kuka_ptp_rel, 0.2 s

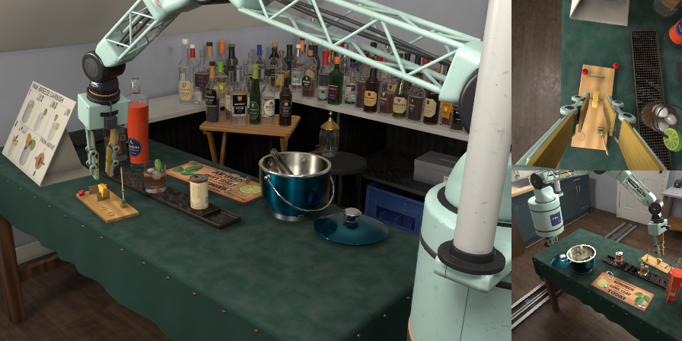R joints -6 70 55 -7 40 20, 1147 98 877, 26 -6 -96, -16 -99 1, 32. Torso joints 236. Base. Camera -292 931 1470, 65 -68 -35, -72 -70 1

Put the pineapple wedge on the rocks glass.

PTP_REL {A1 -0.10, A2 0.55, A3 -0.50, A4 0.09, A5 0.05, A6 -0.10}
GRIP(32.7)
